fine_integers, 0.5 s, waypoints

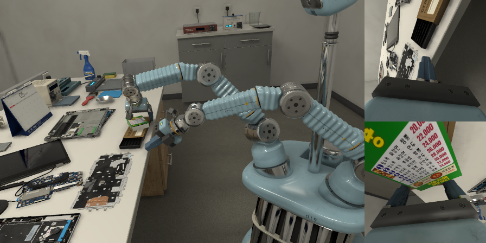R 357 -665 740, -38 -35 -86, 67 -74 0, 85. L 512 -415 742, 51 -66 -56, -55 25 -80, 0. Camera 1030 343 1231, -62 -67 -40, -71 70 -8
35746,-66520,74016,26587,10305,-7424,8487,51223,-41501,74197,-11945,23418,-13748,0

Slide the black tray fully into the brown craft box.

35659,-66725,74031,25215,12474,-6982,8200,51214,-41489,74206,-11944,23417,-13749,0
